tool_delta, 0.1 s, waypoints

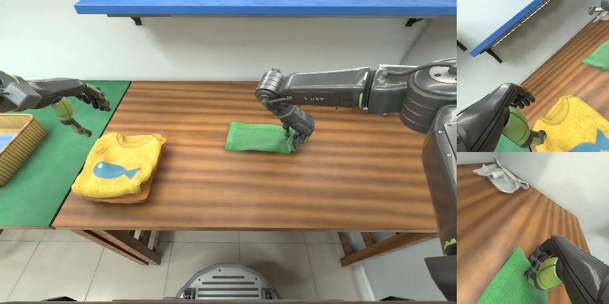R 213 469 437, 2 100 9, 99 -1 -11, 8, tips 15 31 125, 21 57 126, 3 52 127, -13 47 122, -28 49 109. L -313 313 349, 11 98 15, -25 17 -95, 61, tips 15 -9 124, 21 -84 125, 4 -84 125, -13 -85 122, -27 -87 109. Base. Head 0 52. Camera 488, 0 78 62, 100 0 0

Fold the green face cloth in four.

R499499504500499498492t506543478i498475489m501487492r500499500 L500499500500500500501t500500500i500500499m500499500l500500500 B500500500 E501500
